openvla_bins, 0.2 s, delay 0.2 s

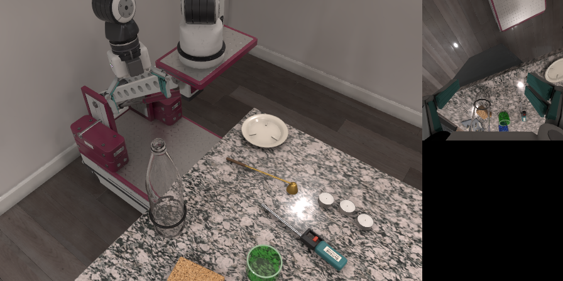R -173 -93 962, 12 77 63, 88 -38 29, 120. Camera 1752, 0 -68 -74

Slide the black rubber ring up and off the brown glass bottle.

130 142 127 121 178 144 255
